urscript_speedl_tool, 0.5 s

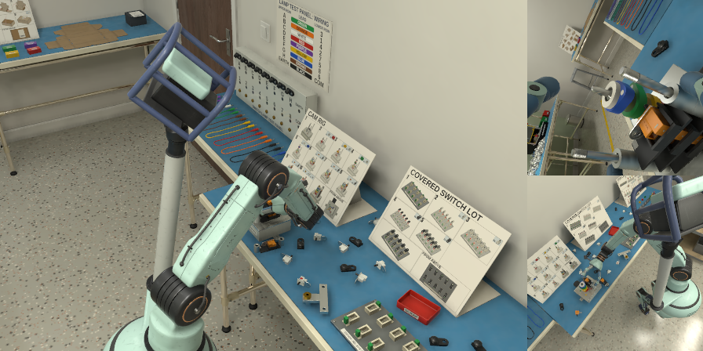R 10 1123 1580, -49 27 83, 12 96 -24, 122, tips 0 -64 147, 63 36 146, -61 35 146. Base. Camera 1284, 0 55 83, 100 1 0

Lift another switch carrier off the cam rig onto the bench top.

speedl(in_tool([0.000, 0.000, 0.000, 0.00, 0.00, 0.00]), a=5)
rq_move(111)
set_thumb([0.000, 0.026, 0.001])
set_index([-0.043, -0.026, 0.006])
set_middle([0.043, -0.024, 0.004])
set_base([0.000, 0.000, 0.000])
